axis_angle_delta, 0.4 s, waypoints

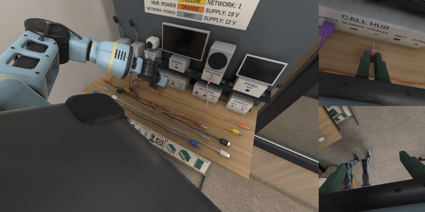R 433 -276 307, 0 0 -100, 0 -100 0, 110. L 576 428 36, 56 13 -82, 24 -97 1, 11. Base. Head 44 50. Camera 174 54 512, 46 45 -77, 70 -71 0

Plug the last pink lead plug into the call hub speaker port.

right position: 0.0 0.0 0.0
left position: 1.7 0.4 0.4; rotation: -0.06 -0.44 0.90 0.1; gripper: 0.0
base: 0.0 0.0 0.0
head: -0.1 0.0
